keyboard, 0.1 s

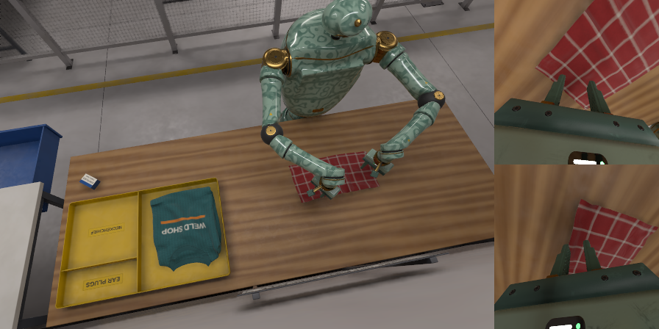R 300 1061 353, -1 100 3, -69 -3 72, 26. L 540 1064 461, -2 100 3, -69 -4 72, 42. Base. Camera 1137, -2 91 42, 100 3 0

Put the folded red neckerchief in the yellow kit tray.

R> d8 r1 w2 k1 q4 z2 L> a8 w8 q4 z4
